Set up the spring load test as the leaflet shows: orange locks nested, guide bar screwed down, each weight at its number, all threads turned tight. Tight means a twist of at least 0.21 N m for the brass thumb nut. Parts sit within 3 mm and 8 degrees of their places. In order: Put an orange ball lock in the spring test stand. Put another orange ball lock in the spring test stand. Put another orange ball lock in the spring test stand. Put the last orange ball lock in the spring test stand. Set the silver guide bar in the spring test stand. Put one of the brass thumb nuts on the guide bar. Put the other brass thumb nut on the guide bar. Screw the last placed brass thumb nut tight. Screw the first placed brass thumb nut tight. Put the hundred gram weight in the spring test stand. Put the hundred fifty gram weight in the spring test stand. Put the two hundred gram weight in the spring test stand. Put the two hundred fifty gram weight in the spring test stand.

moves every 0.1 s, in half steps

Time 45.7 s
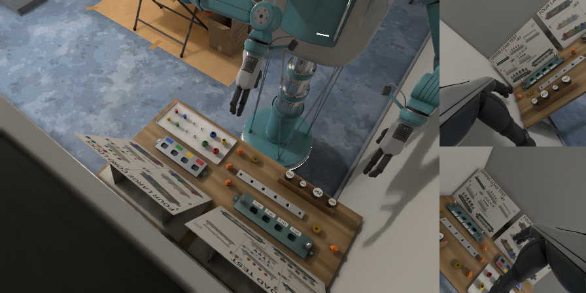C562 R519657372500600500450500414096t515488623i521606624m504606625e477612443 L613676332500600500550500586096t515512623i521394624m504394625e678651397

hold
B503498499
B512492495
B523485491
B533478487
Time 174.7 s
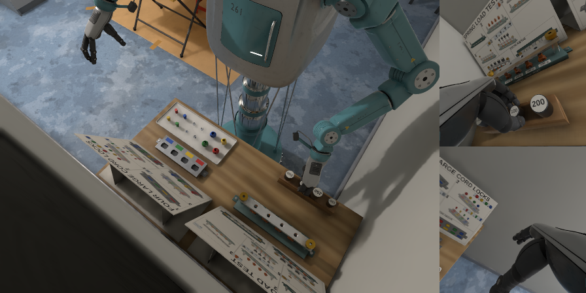C562 R405657422500600500426500432096t515488623i521606624m504606625e420598512 L573727329499600500521500598021t515475625i524438625m506439626e636643380

Li500504500
Li500505500
Lt500497500i500501500m500501500
Lt500493499i499501499m500503499
Lt500492499i499501499
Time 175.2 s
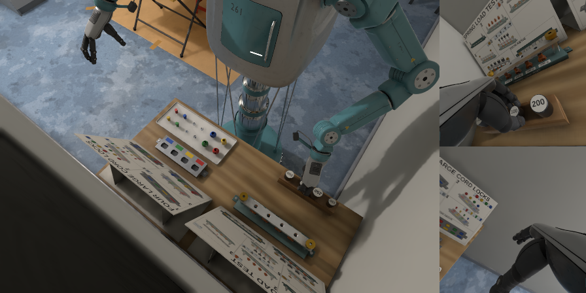C562 R405657422500600500426500432096t515488623i521606624m504606625e420598512 L573727329499600500521500598019t515474625i524441625m506439626e636643380

Li499502499m500503499
L500492500t501492498i499504499m500504498
L500480500t501491498m500505498
L500464500
L500446500t500492498i500505498
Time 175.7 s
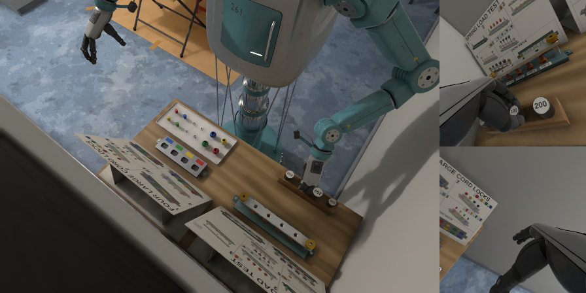C562 R405657422500600500426500432096t515488623i521606624m504606625e420598512 L573723329499600500521500598017t516472625i523440625m507439625e638641380

L497440489t500491497
L492448472t500490497
L485462447t501488497m499506498
L476472422i499505499
L471478403t501487497i498506498m499507497
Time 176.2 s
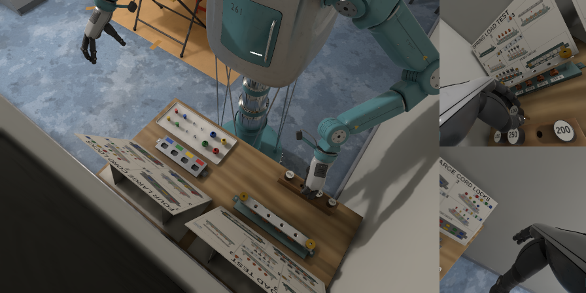C562 R405657422500600500426500432096t515488623i521606624m504606625e420598512 L570711318500600501521500598016t515472624i524441625m506440625e637636371

L468478394
L468478394i499507498
L469478396
L472482408498500499500
L479490427
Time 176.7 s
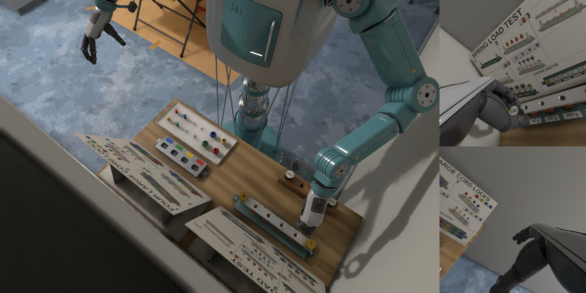C562 R405657422500600500426500432096t515488623i521606624m504606625e420598512 L562706291500600501521499598016t515472624i524442625m506440625e624640358

L485504454
L492518479
L498520493
L500510500500500500500
hold
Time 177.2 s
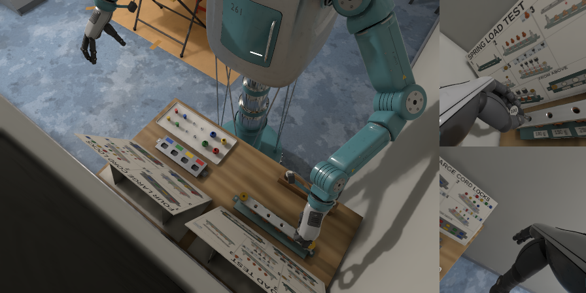C562 R405657422500600500426500432096t515488623i521606624m504606625e420598512 L560709285500600500521500598016t515472624i524442625m506440625e618643356

L500500500
hold
hold
L500504500498500501500
L500510500
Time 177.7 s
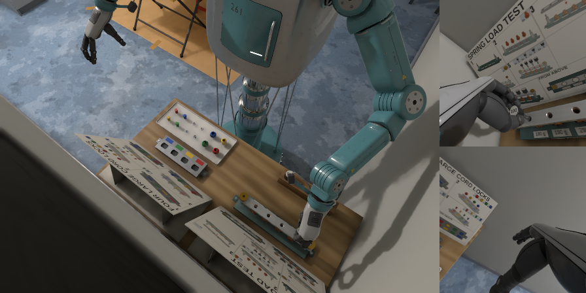C562 R405657422500600500426500432096t515488623i521606624m504606625e420598512 L560709285500600500521500598016t515472624i524442625m506440625e618643356

L500514500
L500512500
L500508500
hold
hold
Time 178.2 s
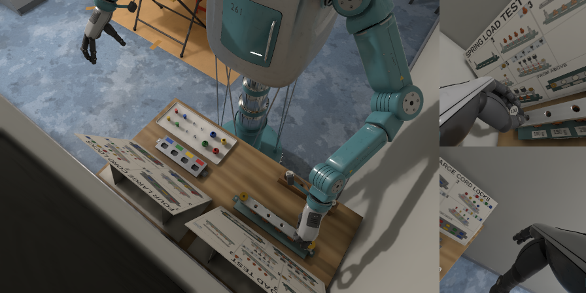C562 R405657422500600500426500432096t515488623i521606624m504606625e420598512 L560712284500600500521501598016t515472624i524442625m506440625e617644356

hold
L500510500
L500522500
L500528500
L500524500
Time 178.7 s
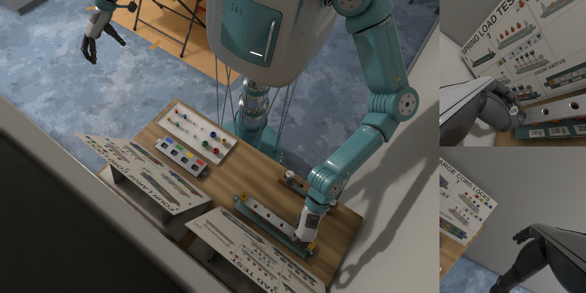C562 R405657422500600500426500432096t515488623i521606624m504606625e420598512 L560716284500600500521500598016t515472624i524442625m506440625e616646357

L500514500
L500504500
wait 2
L500502500t500493499i499503499m500503499
Lt501500500i500501500m500501500
Lt500501500i500499500m500499500
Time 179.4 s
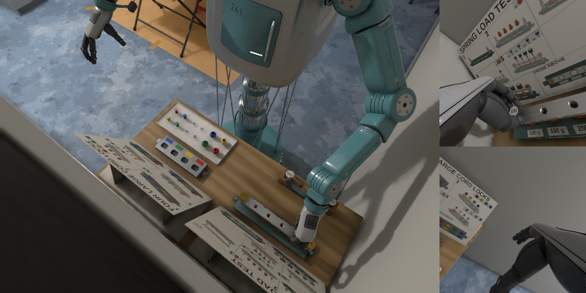C562 R405657422500600500426500432096t515488623i521606624m504606625e420598512 L560717284500600499521501598018t515473625i524441625m506439625e615647357

L500500500t500501500i500498500m500498500
Lt500502500i500497500m500497500
L500498500t500502500i500497500m500497500
Lt500507500i500489500m500491500
Lt500504500
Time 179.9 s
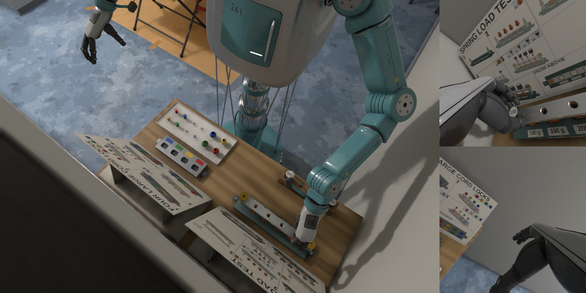C562 R405657422500600500426500432096t515488623i521606624m504606625e420598512 L560717284500600499521501598026t515476625i524436625m506435625e615647357

Lt500502500
hold
Lt500499500m501499500
L500498500t500501500i499498500m501498500
L500488500t500503500i499497500m500497500
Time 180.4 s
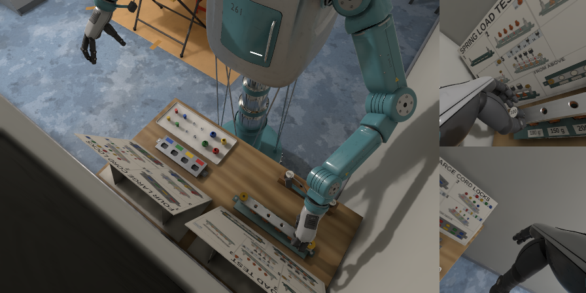C562 R405657422500600500426500432096t515488623i521606624m504606625e420598512 L560717284500600500521501598036t515479625i524428625m507428626e615647357

L502476501m500497500e514484494
L505458504i500498500e524474491
L512450510
L528464523
L547486537
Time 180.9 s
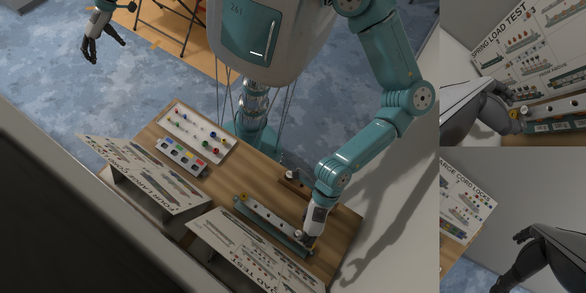C562 R405657422500600500426500432096t515488623i521606624m504606625e420598512 L563708287500600499521501598041t515481625i524425625m506425626e622640357

L566502550
L578510559
L581514564
L581516563502500499500
L577516561
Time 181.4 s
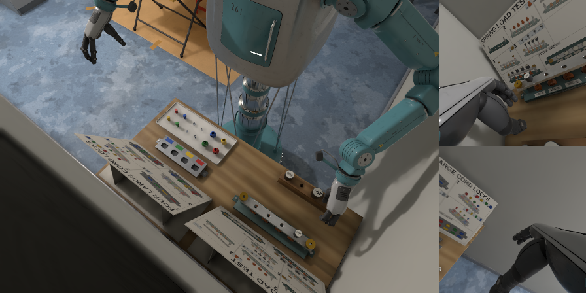C562 R405657422500600500426500432096t515488623i521606624m504606625e420598512 L584710304500600500521500598041t515481625i524425625m506425626e639627365

L572520558
L555532544e524486532
L537542530
L519540514
L507530504
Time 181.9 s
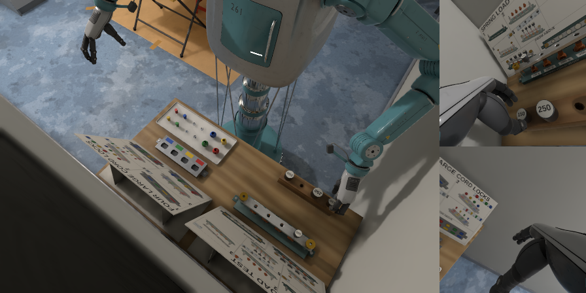C562 R405657422500600500426500432096t515488623i521606624m504606625e420598512 L595719312500600500521500598041t515481625i524425625m506425626e645626374

L500514500
L500504500
hold
hold
L501510498
L501522496
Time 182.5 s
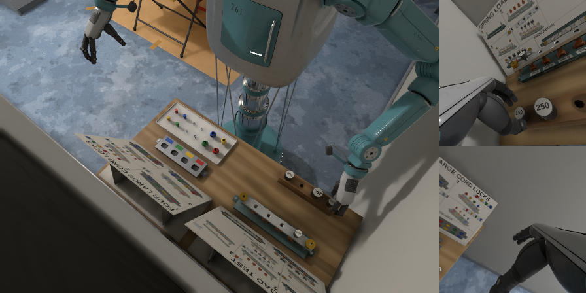C562 R405657422500600500426500432096t515488623i521606624m504606625e420598512 L595721312500600500521500598041t515481625i524425625m506425626e644628374

L499526496
L500526500
L500516500
hold
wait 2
Lt500494500i500505500m500506500
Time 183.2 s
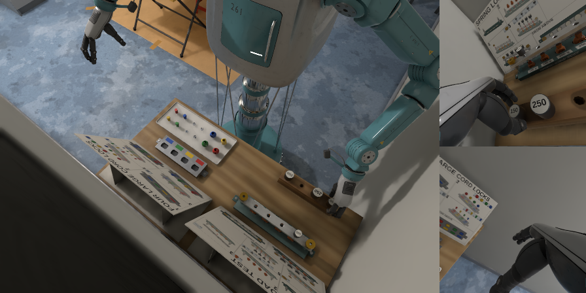C562 R405657422500600500426500432096t515488623i521606624m504606625e420598512 L595725312500600500521500598041t515481625i524425625m506425626e642632375

hold
Lt500494500i500505500m500506500
Lt500495500i500505500m500506500
Lt500495500i500505500m500506500
Lt500500499i500505500m500506500
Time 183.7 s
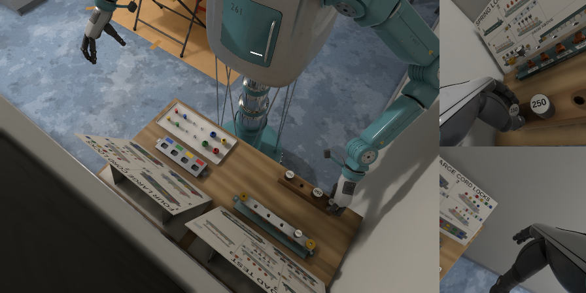C562 R405657422500600500426500432096t515488623i521606624m504606625e420598512 L595725312500600500521500598024t515474625i524434625m506435626e642632375

Lt500501500i500505500m500506500
Li500505500m500501500
Li500506500m500499499
Lt500497500i500501500m500502499
Lt500492499i500502499m500505499
Lt501490497i499503498m500506498
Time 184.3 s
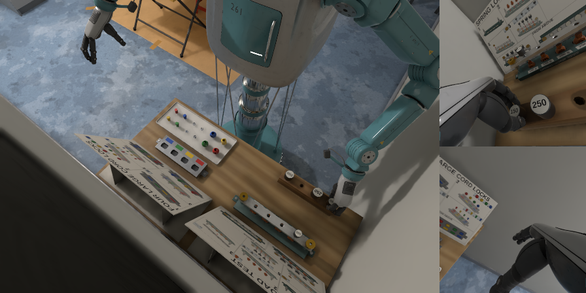C562 R405657422500600500426500432096t515488623i521606624m504606625e420598512 L595725312500600500521500598022t515475625i524438626m507438626e642632375

L500494500t501489497i499504498m500506498
L500484500i499505499
L500468500t500489498i499505499
L499452502m499506498
L492442498t500488497m499507497
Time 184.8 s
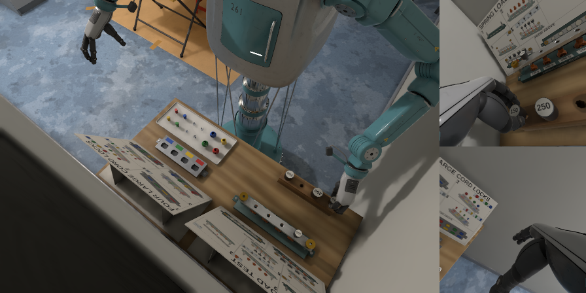C562 R405657422500600500426500432096t515488623i521606624m504606625e420598512 L595719312500600500521500598021t515474625i524438626m507438626e644627374

L483446495t501487497i499506498
L465458485t501486497m500508497e495478469
L441472474e478506462
L421480465i499506498e464532462
L409482462
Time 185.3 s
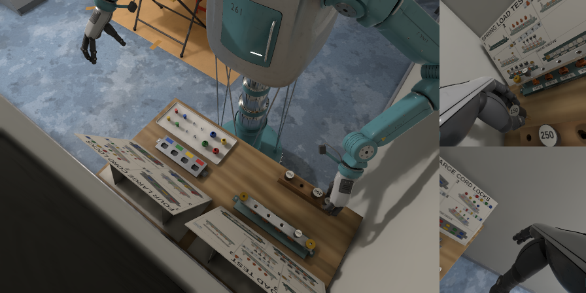C562 R405657422500600500426500432096t515488623i521606624m504606625e420598512 L583709307500600500521500598020t515474625i524439625m507438626e641625366

L405480461
L405480461
L405480461
L407480461
L421486465
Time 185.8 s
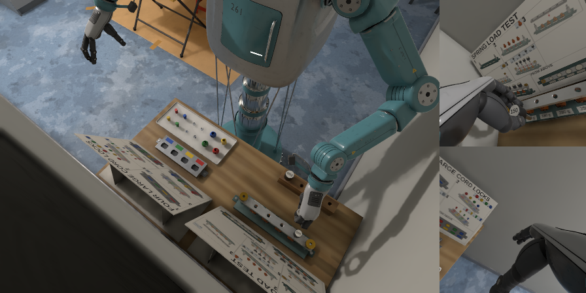C562 R405657422500600500426500432096t515488623i521606624m504606625e420598512 L561705297500600501521499598020t516474625i524439625m507438626e624641359

L441496476
L463508484
L481516492
L494516498
L500510500
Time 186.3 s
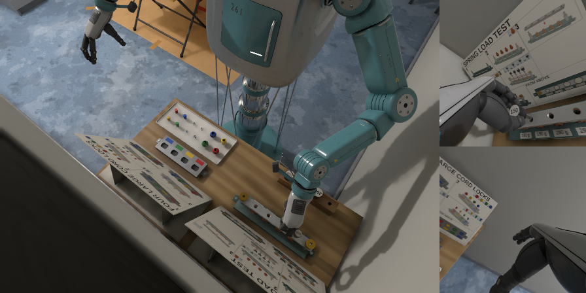C562 R405657422500600500426500432096t515488623i521606624m504606625e420598512 L549707292500600501521499598020t516474625i524439625m507438626e615646357

hold
hold
hold
L502504501
L502510501499500498500
L500512500
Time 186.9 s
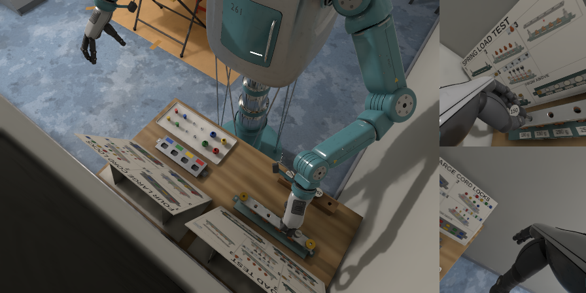C562 R405657422500600500426500432096t515488623i521606624m504606625e420598512 L550709292501600500521500598020t516474625i524439625m507438626e614647357

L498512499
hold
L500502500
hold
hold
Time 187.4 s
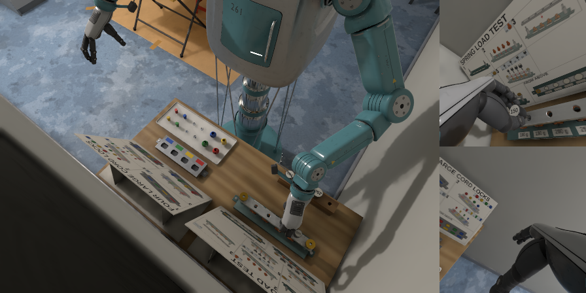C562 R405657422500600500426500432096t515488623i521606624m504606625e420598512 L550710292501600500521500598020t516474625i524439625m507438626e614647357

L500510500
L500522500
L499528502
L499524502
L500516500
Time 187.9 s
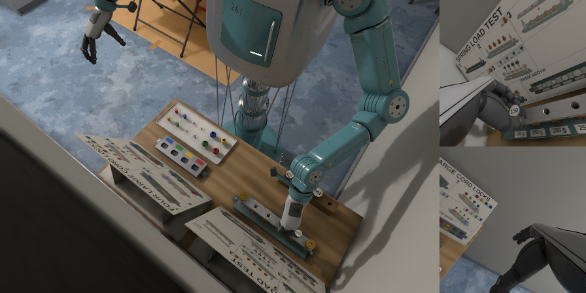C562 R405657422500600500426500432096t515488623i521606624m504606625e420598512 L550715292501600500521500598020t516474625i524439625m507438626e612649358

hold
hold
hold
L500500500t500493498i500503499m500504498
L500502500t500499500i500501500m500501500
Lt500501500i500499500m500499500
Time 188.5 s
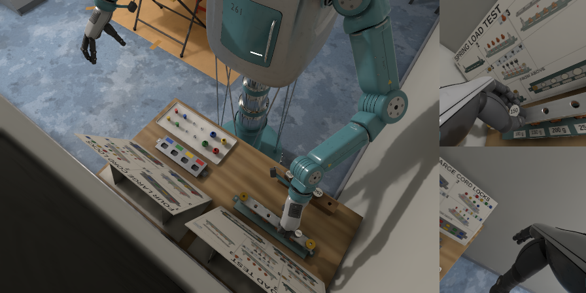C562 R405657422500600500426500432096t515488623i521606624m504606625e420598512 L550716292501600500521500598022t515475625i524438625m507438626e611650359

L500500500t500501500i500498500m500498500
Lt500502500i500497500m500497500
L500498500t500502500i500497500m500497500
Lt500507500i500491500m500490500
Lt500504500i500491500
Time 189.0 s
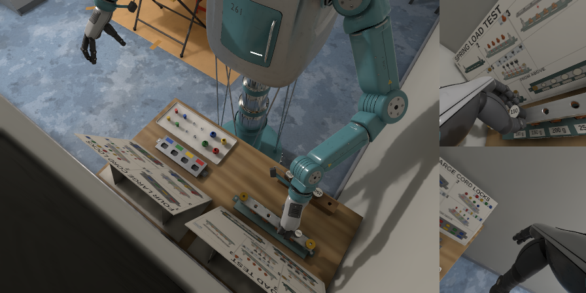C562 R405657422500600500426500432096t515488623i521606624m504606625e420598512 L550716292501600500521500598034t515480625i524431625m507430626e611650359

Lt500502500
hold
L502498501
L502488501t500502500i500496500m500497500
L499476502
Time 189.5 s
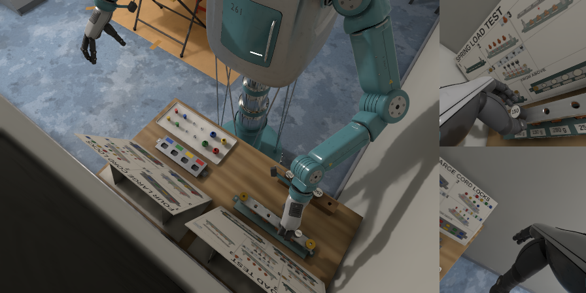C562 R405657422500600500426500432096t515488623i521606624m504606625e420598512 L550714292501600500521500598042t515481625i524425625m507425626e612649358

L500460506
L504452516
L510462536e535478502
L515484559
L522502580
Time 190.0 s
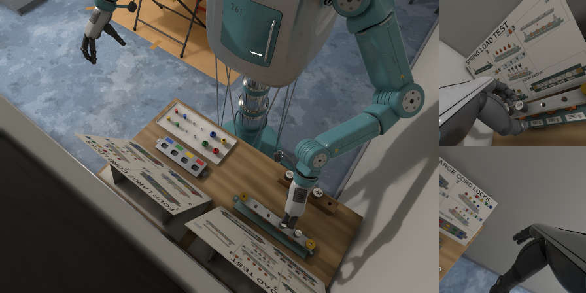C562 R405657422500600500426500432096t515488623i521606624m504606625e420598512 L552706302501600499521500598044t515483625i524423625m507423626e620645359

L525512596502500501500
L527516602
L527516602
L526516600
L524520593e533492542
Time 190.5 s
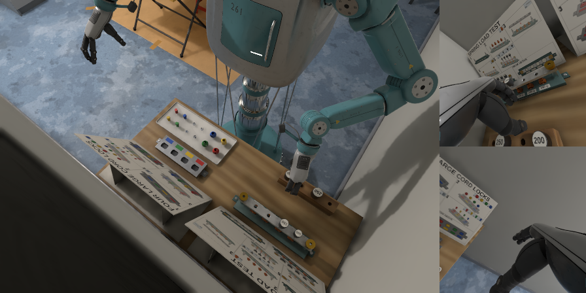C562 R405657422500600500426500432096t515488623i521606624m504606625e420598512 L559710329501600500521500598044t515483625i524423625m507423626e631643372

L518532572
L513542548
L507540525
L501530509
L499518502
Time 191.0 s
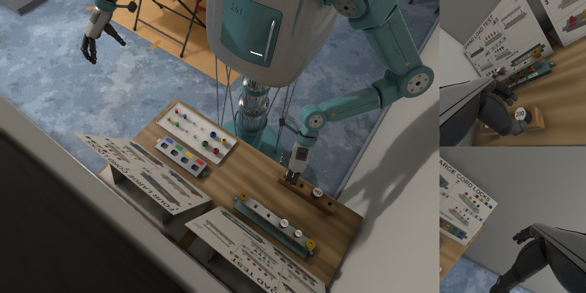C562 R405657422500600500426500432096t515488623i521606624m504606625e420598512 L561719338501600500521500598044t515483625i524423625m507423626e633645379

hold
hold
hold
L501510496499500502500
L504520495499502504500
L503526497
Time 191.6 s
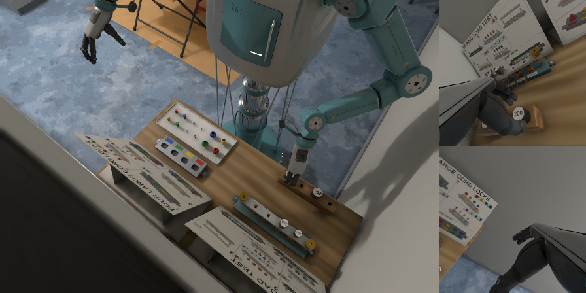C562 R405657422500600500426500432096t515488623i521606624m504606625e420598512 L562721337500600500521500598044t515483625i524423625m507423626e633646380

L502524501
L500516500
hold
hold
hold
Lt500493500i500505500m500506500
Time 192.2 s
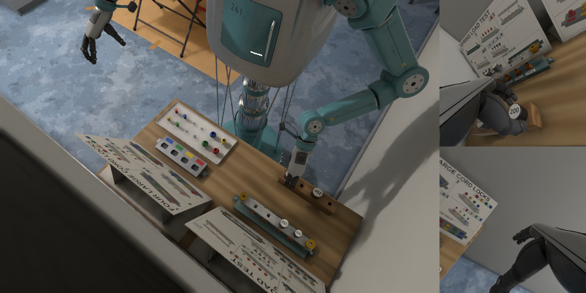C562 R405657422500600500426500432096t515488623i521606624m504606625e420598512 L562725337499600500522500598044t515483625i524423625m507423626e632647381

hold
Lt500493500i500505500m500506500
Lt500494500i500505500m500506500
Lt500500499i500505500m500506499
Li500506500m500506499
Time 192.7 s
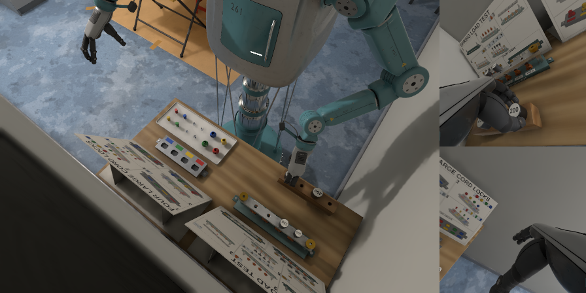C562 R405657422500600500426500432096t515488623i521606624m504606625e420598512 L562725337499600500522500598029t515476625i524432626m507433626e632647381

Li500506500m500506500
Li500506500m500501500
Li500506500
Li499501500m499502499
Lt500492499i499503499m499506499
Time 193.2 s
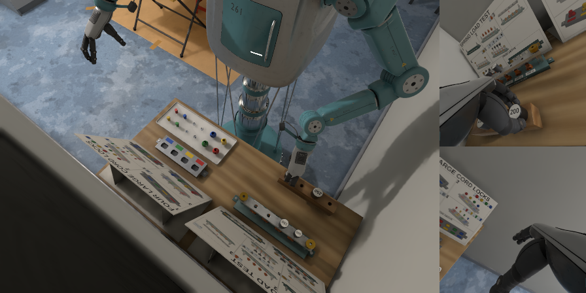C562 R405657422500600500426500432096t515488623i521606624m504606625e420598512 L562725337499600500522500598027t515478624i524437626m506436625e632647381

Lt501489498i499504498m499507498
L500494500t501487498i499505498m500506498
L500482500i499505498
L500464500m500506497
L500446500t501488497i499506498
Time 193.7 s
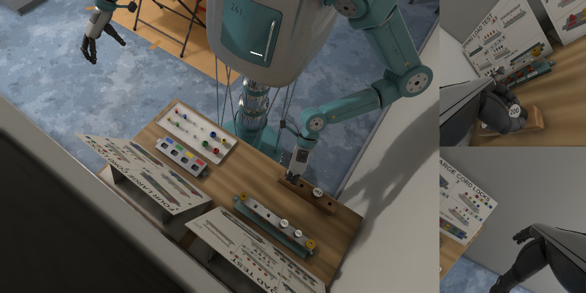C562 R405657422500600500426500432096t515488623i521606624m504606625e420598512 L562721337499600500522500598025t515477624i524437625m506437626e633646380

L496440493t501486497m500507497
L487446479t501485496i499507498m500508497e501484469
L473458458t501483496e483498461
L460470433e463514457
L450476418e447524454
